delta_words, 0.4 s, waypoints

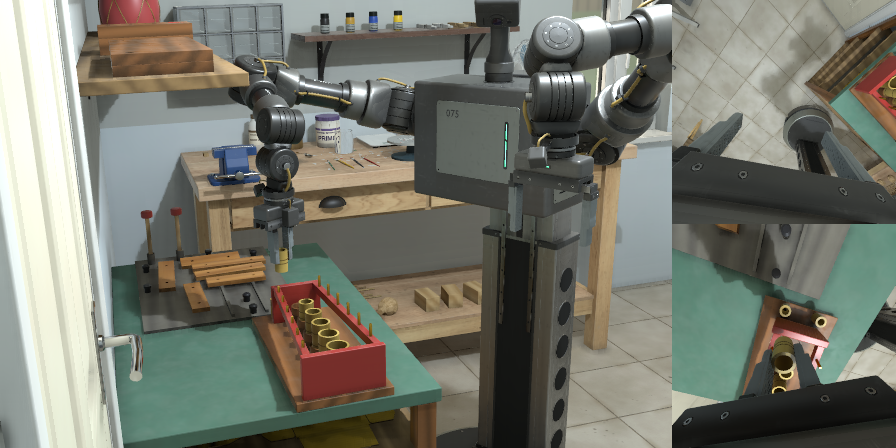R -136 563 1613, -1 100 -1, 68 1 73, 28. L 323 376 1163, 0 100 0, -72 0 70, 110. Base. Camera 740, -1 29 96, 100 3 0

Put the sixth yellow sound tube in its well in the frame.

R right 37 down 44 near 18 tipaway 0 close 7 L left 1 B500500500
